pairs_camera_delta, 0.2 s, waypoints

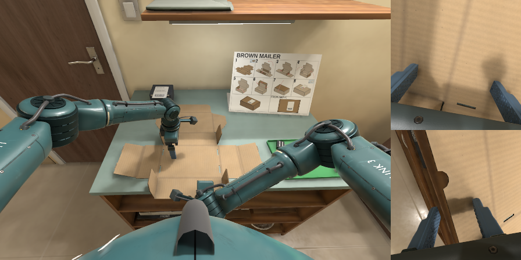R 27 230 563, -1 26 96, 1 -96 26, 50. L -89 62 705, 0 63 77, 0 77 -63, 110. Base. Head 0 45. Camera 563, 0 -71 -71

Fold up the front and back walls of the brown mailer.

R: position x=+0 y=+1 z=+2 rotation rx=-0.1 ry=+0.0 rz=+0.0 | L: position x=+0 y=+3 z=+2 rotation rx=+0.6 ry=-0.1 rz=-0.1 grip=+1 | base forward=+0 left=+0 turn_left=+0.0 | head pan=-0.1 tilt=+0.0
